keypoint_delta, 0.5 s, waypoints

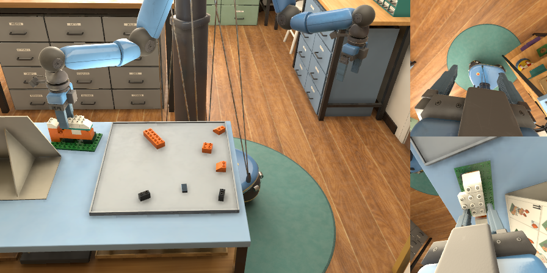R -445 750 1066, 0 100 0, -8 0 -100, 39. L 560 691 1330, 0 100 0, -74 0 -67, 94. Base. Camera 1698, 1 60 80, 100 -2 0

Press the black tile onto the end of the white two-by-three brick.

R510471494500499508499499492 L500500500 B500500500
